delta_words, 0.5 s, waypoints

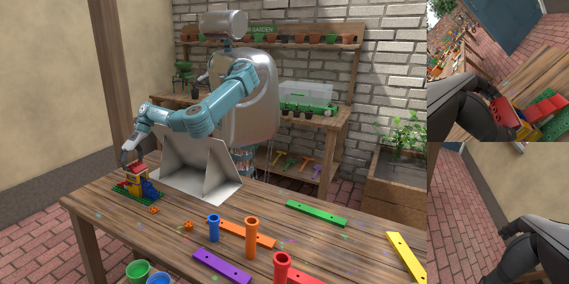R -82 436 1900, 0 100 1, -100 0 5, 96, tips 15 -12 123, 21 106 124, 4 106 125. L -335 519 989, 0 100 1, 54 -1 84, 57, tips 15 -11 125, 24 -83 125, 6 -83 125. Base. Camera 654, -1 40 92, 100 2 0

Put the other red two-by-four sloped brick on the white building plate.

R right 0t500500500 L right 1 down 15 away 1 tipaway 0 close 14t504459489i498523496m500521495
